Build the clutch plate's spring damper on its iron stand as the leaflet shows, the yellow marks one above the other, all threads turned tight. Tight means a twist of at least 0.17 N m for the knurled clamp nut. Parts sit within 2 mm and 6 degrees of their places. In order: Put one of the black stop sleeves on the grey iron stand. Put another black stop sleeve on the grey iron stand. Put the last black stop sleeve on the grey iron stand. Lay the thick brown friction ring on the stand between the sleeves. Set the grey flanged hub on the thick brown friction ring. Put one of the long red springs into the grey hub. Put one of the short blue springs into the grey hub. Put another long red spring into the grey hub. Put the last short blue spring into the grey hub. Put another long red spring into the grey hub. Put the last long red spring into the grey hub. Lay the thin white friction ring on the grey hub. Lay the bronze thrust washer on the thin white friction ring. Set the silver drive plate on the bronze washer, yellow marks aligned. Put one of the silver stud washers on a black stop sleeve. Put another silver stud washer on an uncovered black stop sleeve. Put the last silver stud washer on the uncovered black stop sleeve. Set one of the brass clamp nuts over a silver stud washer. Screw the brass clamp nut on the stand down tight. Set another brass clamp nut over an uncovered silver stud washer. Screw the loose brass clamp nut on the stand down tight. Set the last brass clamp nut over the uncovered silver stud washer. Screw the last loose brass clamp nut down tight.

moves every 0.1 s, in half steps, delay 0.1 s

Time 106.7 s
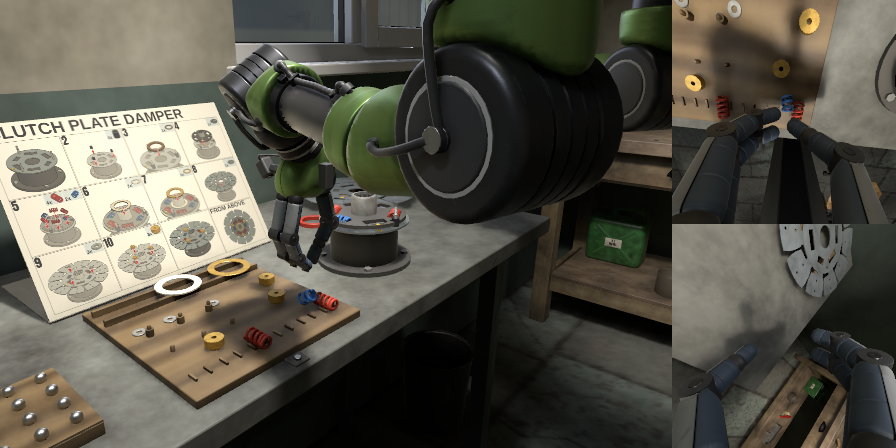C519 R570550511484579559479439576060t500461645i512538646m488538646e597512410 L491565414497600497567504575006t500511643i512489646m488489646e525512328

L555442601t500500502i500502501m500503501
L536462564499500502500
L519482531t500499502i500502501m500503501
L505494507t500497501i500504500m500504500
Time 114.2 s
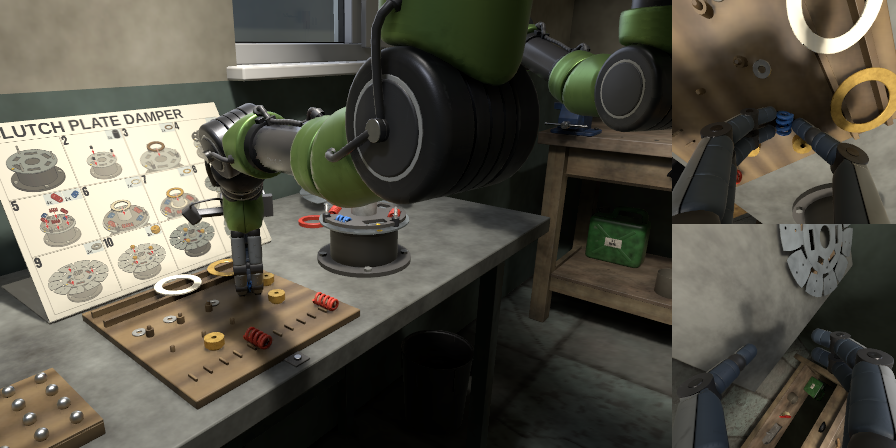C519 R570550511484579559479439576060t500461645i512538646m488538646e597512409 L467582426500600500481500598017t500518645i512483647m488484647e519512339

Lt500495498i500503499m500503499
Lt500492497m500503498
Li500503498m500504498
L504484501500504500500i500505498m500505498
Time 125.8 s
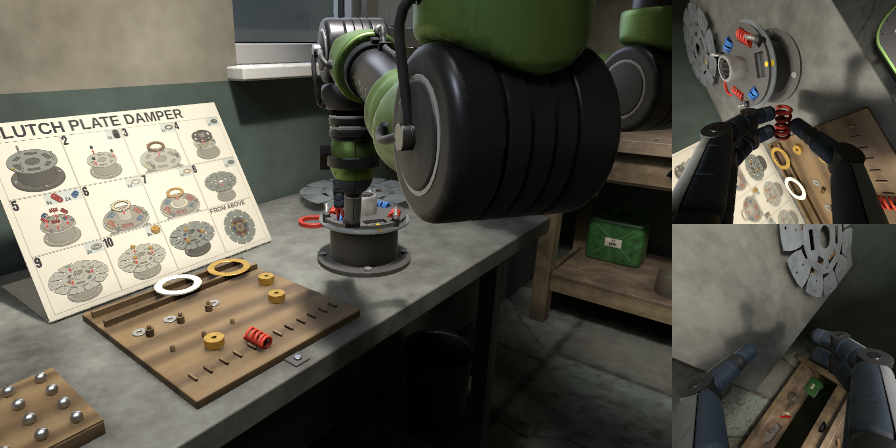C519 R570550511484579559479439576060t500461645i512538646m488538646e597512410 L504555428500579561501561421015t500515645i512483647m488484647e524512324

L510472529499606502500
L512474530499606502500
L513478531499604502500
L514478534497604503500
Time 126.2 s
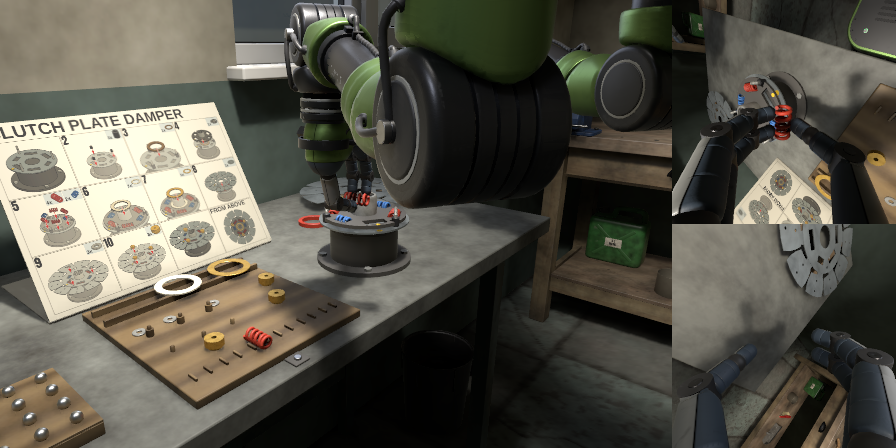C519 R570550511484579559479439576060t500461645i512538646m488538646e597512410 L507550433533580551457560433015t500515645i512483647m488484647e522512334

L515480535497604503500
L516484538497606503500
L517488539498606506500
L517492539498604509500
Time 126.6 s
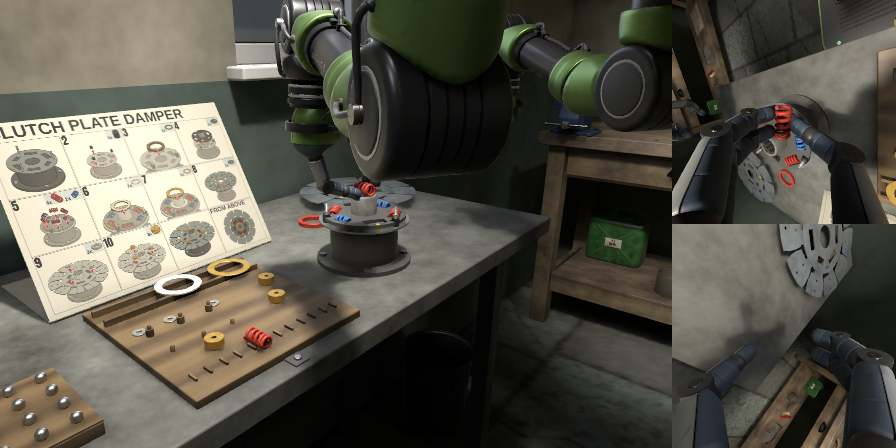C519 R570550511484579559479439576060t500461645i512538646m488538646e597512409 L509548439554581524426559467015t500515645i512483647m488484647e518511348

L520496539500604513500
L521498538502602517500
L522500536503602518500
L522504536506602518500
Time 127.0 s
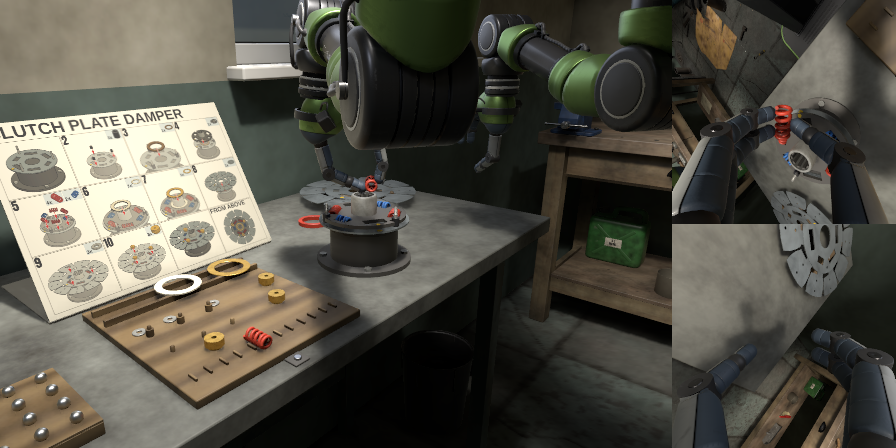C519 R570550511484579559479439576060t500461645i512538646m488538646e597512409 L512547444553585492416553513015t500515645i512483647m488484647e516508362

L521508535509602518500
L519514531512602517500
L517522524515598517500
L513532513524594522500
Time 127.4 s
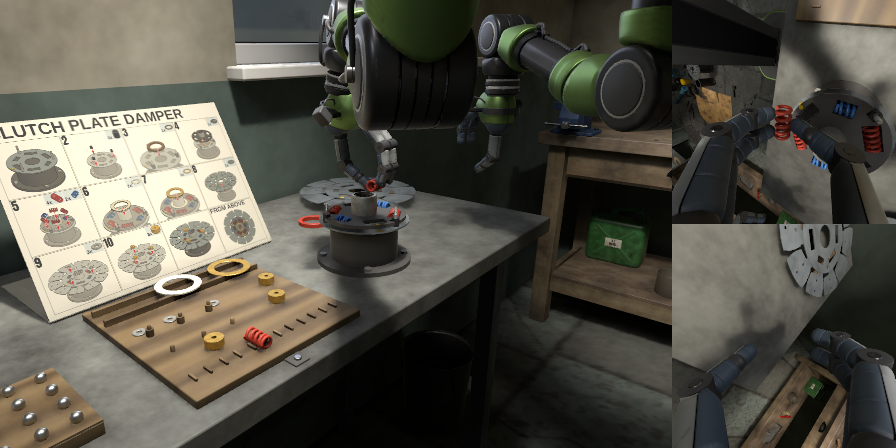C519 R570550511484579559479439576060t500461645i512538646m488538646e597512409 L515549450533590471433544559015t500515645i512483647m488484647e518505370

L510536503538588526500
L507542495553572530500
L505546491566546530500
L503542490564524526500
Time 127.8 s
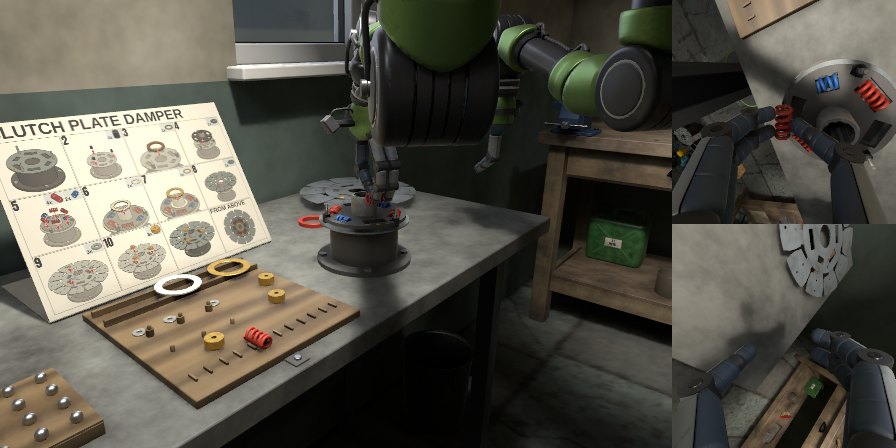C519 R570550511484579559479439576060t500461645i512538646m488538646e597512409 L516556452508598481463521591015t500515645i512483647m488484647e521508363

L502532491550510517500
L502518494532504511500
L500510497
L501506498509500502500
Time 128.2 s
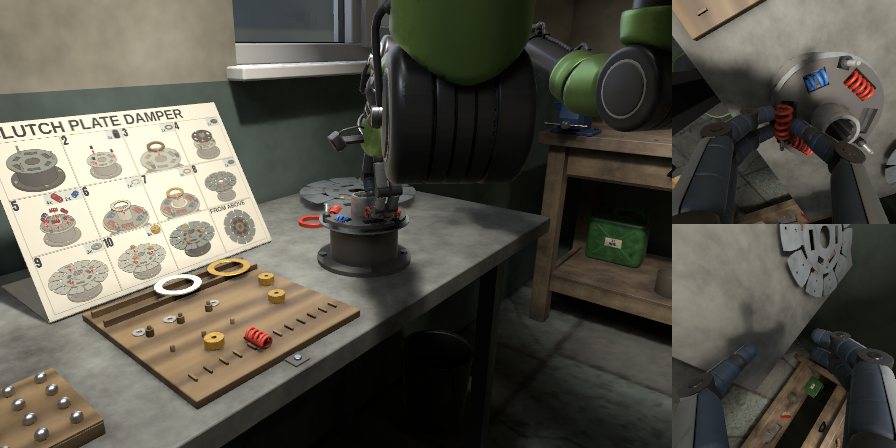C519 R570550511484579559479439576060t500461645i512538646m488538646e597512409 L516561451498600507469493595015t500515645i512483647m488484647e522511345

hold
L501500496
hold
hold
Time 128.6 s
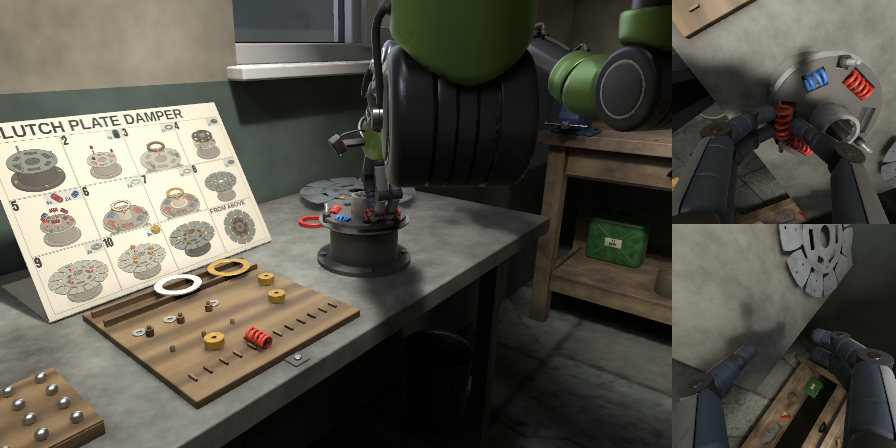C519 R570550511484579559479439576060t500461645i512538646m488538646e597512410 L516561451497600509469490595015t500515645i512483647m488484647e522512343

hold
hold
L498502499500506500500
L498504499500512503500
L498508499
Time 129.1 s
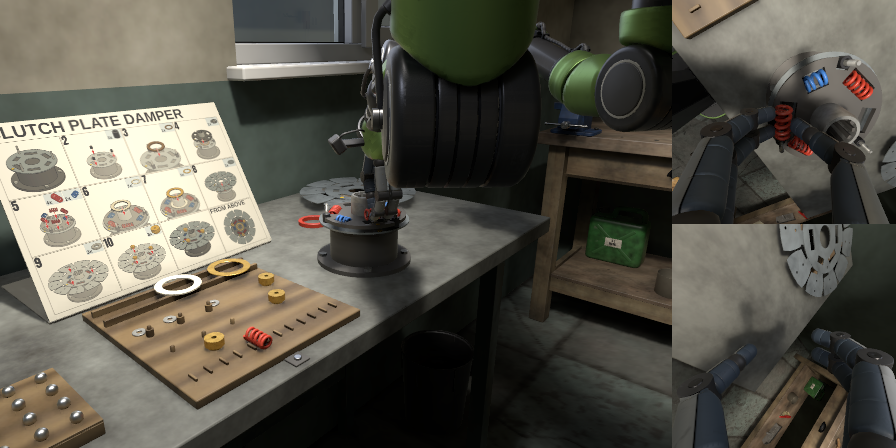C519 R570550511484579559479439576060t500461645i512538646m488538646e597512410 L516561451497600509470490595015t500515645i512483647m488484647e522512343

L500512497500508500500
L501510498500504500500
L504506498
hold
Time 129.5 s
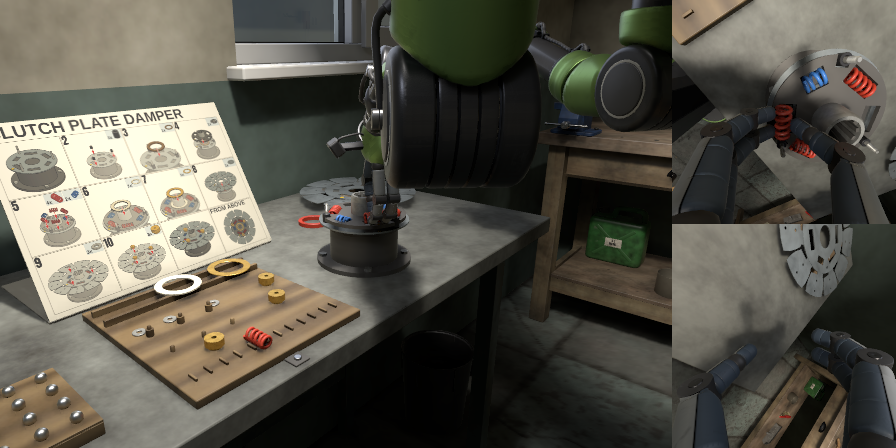C519 R570550511484579559479439576060t500461645i512538646m488538646e597512410 L516563451497600509475490596015t500515645i512483647m488484647e522512343

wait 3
L501498496t500497499i500503499m500503499
Lt500499500i500501500m500501500
Lt500501500i500498500m500498500
L501494496t500503500i500497500m500497500
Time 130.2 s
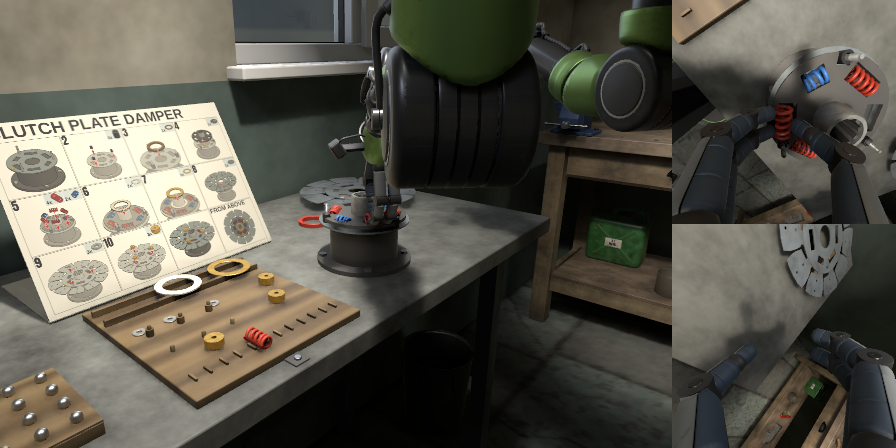C519 R570550511484579559479439576060t500461645i512538646m488538646e597512410 L517563451497600509475490596016t500516646i512483647m488483647e522512343

L502474491t500503500i500496500m500496500
L500450484500496500500i500498500
L486440466498474499500t500502500i500500499
L468446444498446499500i500501500
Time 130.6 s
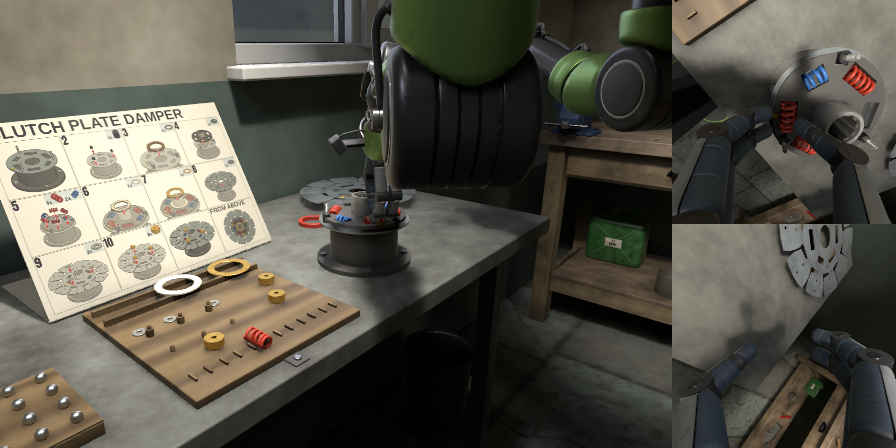C519 R570550511484579559479439576060t500461645i512538646m488538646e597512410 L517560450497600509475490596023t500519646i512479647m488480648e522512342

L450470419497420497500i500501500m500501499
L435494402497404497500
L429518394497398497500
L427532393497394497500
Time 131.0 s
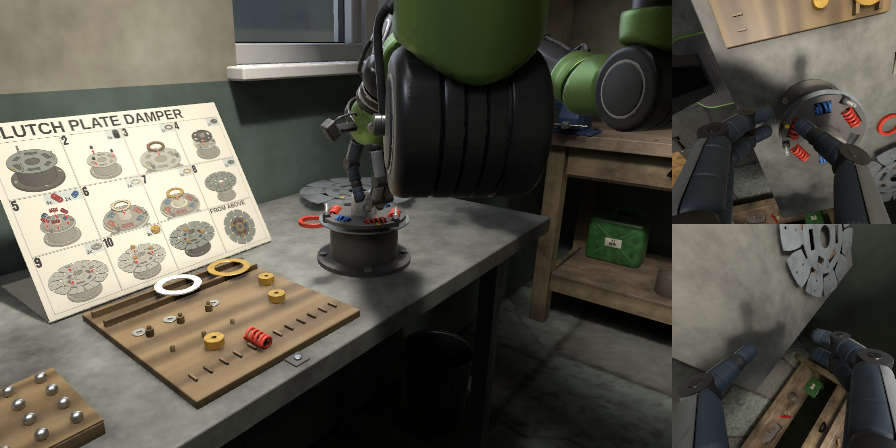C519 R570550511484579559479439576060t500461645i512538646m488538646e597512410 L510554440496600506443492582023t500520646i512480647m488480647e522512336

L427542393497394497500
L429546394497392497500
L429550394497392497500
L430550392498392496500
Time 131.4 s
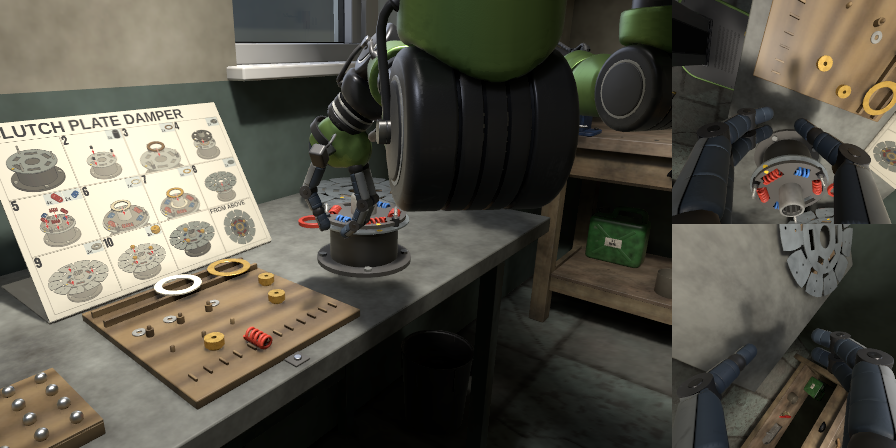C519 R570550511484579559479439576060t500461645i512538646m488538646e597512410 L499560423496600502408495538023t500520646i512480647m488480647e522512329

L430550392498392496500
L430548392500394497500
L430550392500394497500
L432548397500398497500
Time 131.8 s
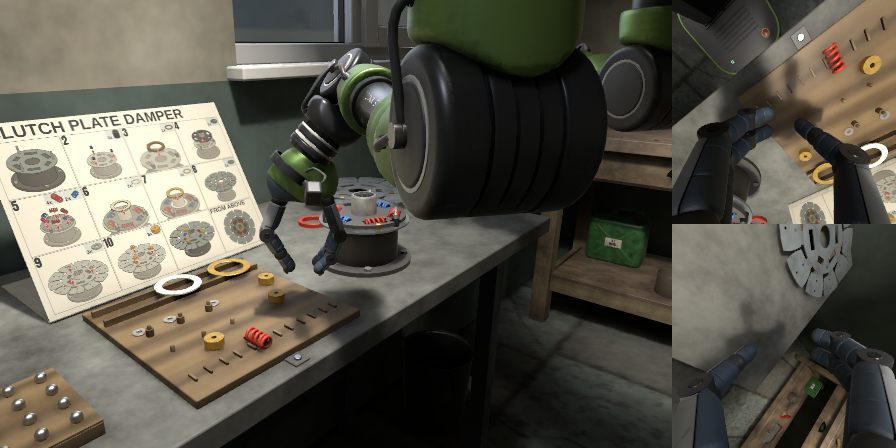C519 R570550511484579559479439576060t500461645i512538646m488538646e597512410 L487568407498600500402498480023t500520646i512480647m488480647e524512326

L442542410500410497500
L455532428501428498500
L471522453500454500500
L484512475500474500500
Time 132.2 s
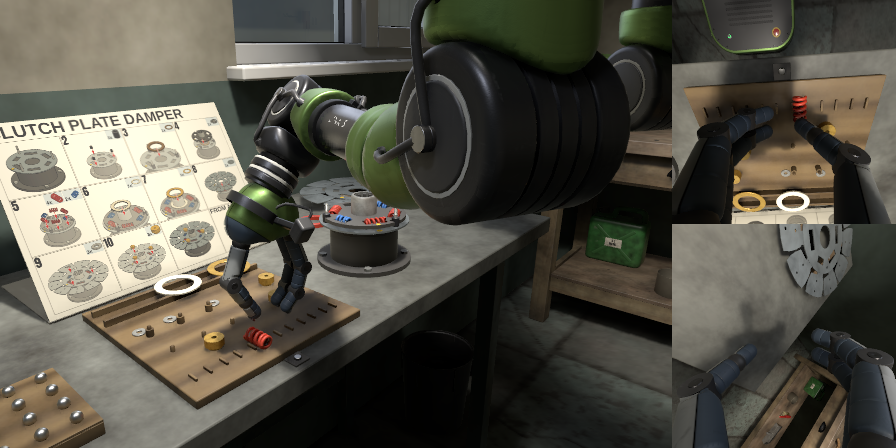C519 R570550511484579559479439576060t500461645i512538646m488538646e597512410 L477575392500600500425500434023t500520646i512480647m488480647e526512325

hold
L499500494
hold
hold
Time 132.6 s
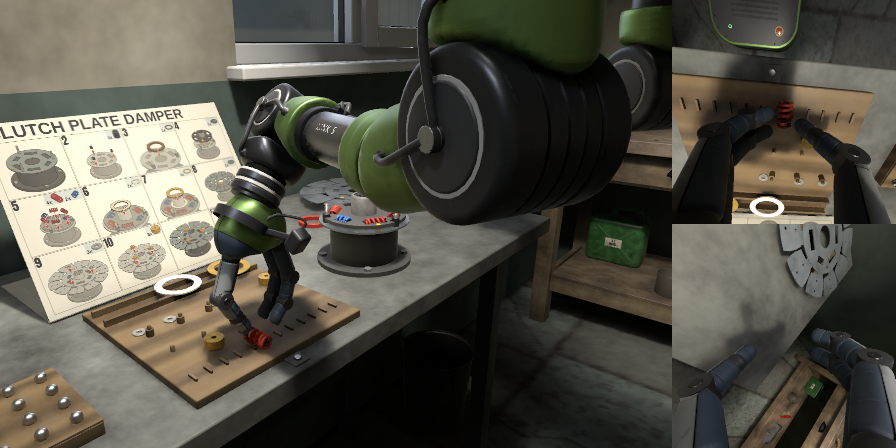C519 R570550511484579559479439576060t500461645i512538646m488538646e597512410 L475577389500600500433500426023t500520646i512480647m488480647e526512326

L500518497
L500532497
L500536497
L500526500
hold
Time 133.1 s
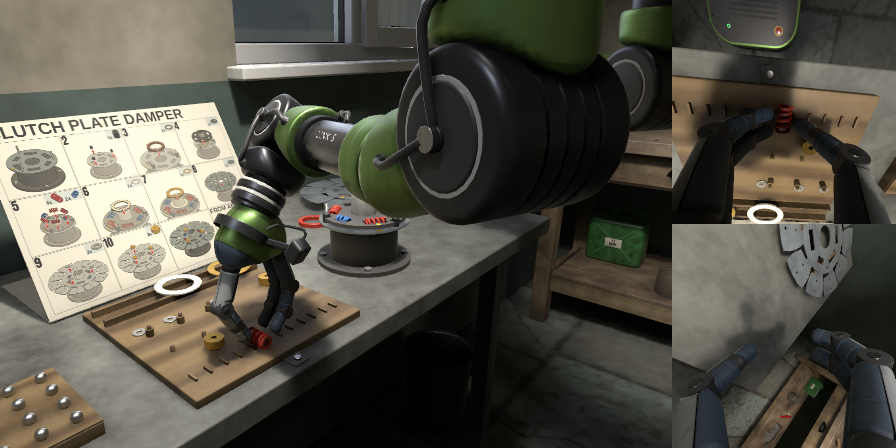C519 R570550511484579559479439576060t500461645i512538646m488538646e597512410 L475580389500600500433500426023t500520646i512480647m488480647e526512326

hold
hold
hold
Lt500495500i500505500m500504500
Lt500494500m500505500
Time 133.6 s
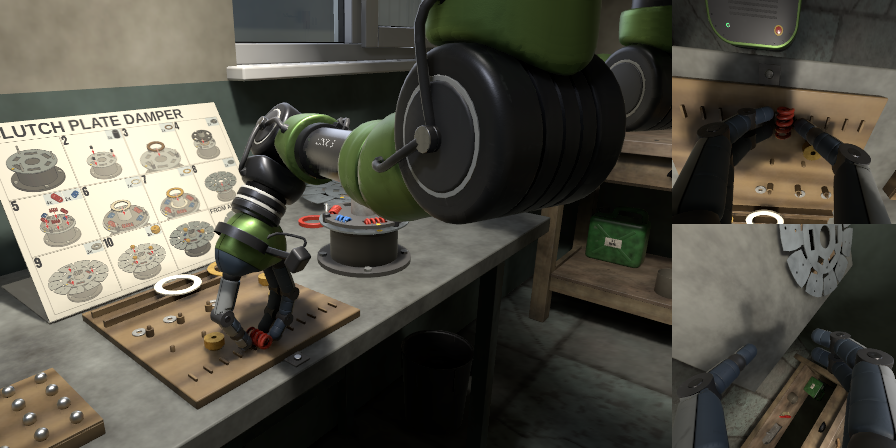C519 R570550511484579559479439576060t500461645i512538646m488538646e597512410 L475582389500600500433500426023t500520646i512480647m488480647e526512326

Lt500494500i500505500m500505500
Lt500499500i500501500m500502500
Lt500496498i500503499m500503499
Lt500492497i500506498m500505498
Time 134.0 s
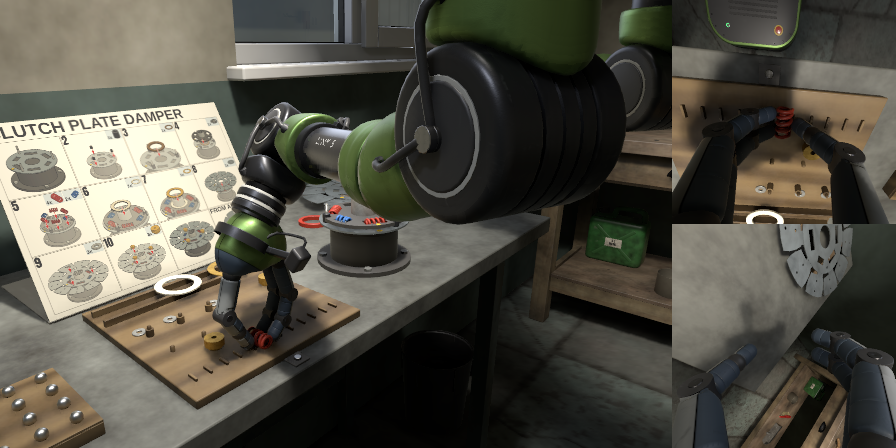C519 R570550511484579559479439576060t500461645i512538646m488538646e597512410 L475582389500600500433500426017t500517647i512483647m488483647e526512326

L501496498500502500500t500492497
L503472503500510500500t500492497i500507498m500506498
L507446513501522498500
L518428545501542498500
